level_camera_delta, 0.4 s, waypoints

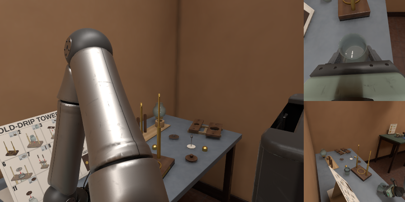R -143 520 602, 37 66 66, 87 1 -50, 77. Base. Camera 550, 0 27 96, 100 0 0

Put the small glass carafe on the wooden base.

R500488500500500500488
